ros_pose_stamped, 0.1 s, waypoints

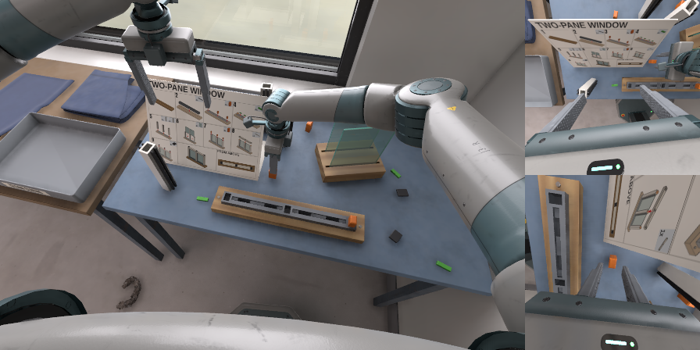R 642 5 81, 0 0 -100, 99 -16 0, 45. L 610 252 374, 0 0 -100, 0 -100 0, 128. Base. Head 5 57. Camera 127 8 807, 54 4 -84, 8 -100 0
right_pose: {position: {x: 0.6420, y: 0.0052, z: 0.0815}, orientation: {x: 0.761, y: 0.649, z: -0.003, w: 0.001}}
right_gripper: {position: 0.0450}
left_pose: {position: {x: 0.6098, y: 0.2522, z: 0.3738}, orientation: {x: 1.000, y: 0.000, z: -0.001, w: 0.000}}
left_gripper: {position: 0.1280}
base: {forward: 0.0000, left: 0.0000, turn_left: 0.000}
head: {pan: 0.082, tilt: 0.992}

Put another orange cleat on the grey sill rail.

right_pose: {position: {x: 0.6420, y: 0.0052, z: 0.0615}, orientation: {x: 0.758, y: 0.652, z: -0.003, w: 0.004}}
left_pose: {position: {x: 0.6097, y: 0.2516, z: 0.3737}, orientation: {x: 1.000, y: 0.001, z: -0.001, w: 0.000}}
